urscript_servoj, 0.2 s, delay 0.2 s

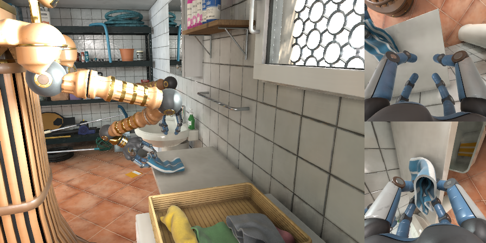R joints 2 79 -131 127 21 -108 6, 497 47 63, 79 -4 -61, -40 73 -56, 21, tips 0 -22 176, 19 2 174, 1 19 174, -20 -2 176. L joints 50 69 -85 109 72 -101 -9, 646 221 164, 0 0 -100, -42 91 0, 64, tips 0 42 179, 42 0 179, 0 -42 179, -42 0 179. Torso joints 359. Base. Camera 252 -1242 611, 29 92 -25, 95 -30 -1
servoj([0.0310, 1.3778, -2.2787, 2.2100, 0.3726, -1.8824, 0.1033]) # right
rq_move(228) # right
set_thumb([0.000, -0.022, 0.176]) # right
set_index([0.019, 0.002, 0.174]) # right
set_middle([0.001, 0.019, 0.174]) # right
set_ring([-0.020, -0.002, 0.176]) # right
servoj([0.8743, 1.2114, -1.4822, 1.9017, 1.2515, -1.7595, -0.1527]) # left
rq_move(171) # left
set_thumb([0.000, 0.042, 0.179]) # left
set_index([0.042, 0.000, 0.179]) # left
set_middle([0.000, -0.042, 0.179]) # left
set_ring([-0.042, 0.000, 0.179]) # left
set_torso([0.359])
set_base([0.000, 0.000, 0.0000])

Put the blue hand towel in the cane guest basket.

servoj([0.1017, 1.4593, -2.2068, 2.2511, 0.4438, -1.8223, 0.0360]) # right
rq_move(247) # right
set_thumb([0.000, -0.014, 0.172]) # right
set_index([0.009, 0.000, 0.169]) # right
set_middle([0.000, 0.008, 0.168]) # right
set_ring([-0.006, 0.000, 0.168]) # right
set_middle([0.001, -0.042, 0.178]) # left
set_ring([-0.042, 0.000, 0.180]) # left
set_base([0.000, 0.000, -0.0001])
